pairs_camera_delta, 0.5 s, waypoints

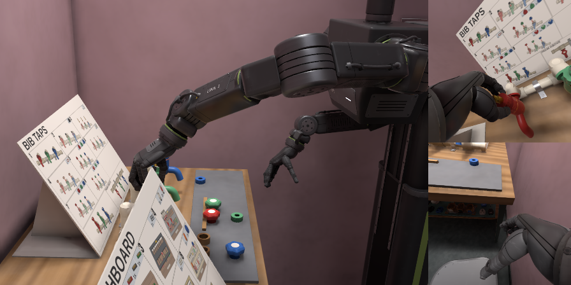R 216 128 1452, 6 97 -23, -89 16 43, 81, tips 13 -10 103, 18 89 104, 3 90 105, -11 90 102, -24 88 86. L -145 98 1010, -1 94 33, 96 -8 25, 23, tips 13 -20 104, 21 -55 106, 5 -56 104, -8 -34 51, -18 -33 46. Camera 570, 3 -94 -33

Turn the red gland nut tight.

R: position x=+0 y=+0 z=+0 rotation rx=+0.1 ry=-0.1 rz=+0.0 | L: position x=-2 y=-2 z=-1 rotation rx=-1.0 ry=+51.6 rz=+18.1 grip=-15 thumb thumb_x=+1 thumb_y=-24 thumb_z=-7 index index_x=-2 index_y=+13 index_z=-4 middle middle_x=+0 middle_y=+10 middle_z=-4 ring ring_x=+0 ring_y=-1 ring_z=-3 little little_x=+0 little_y=-1 little_z=-3
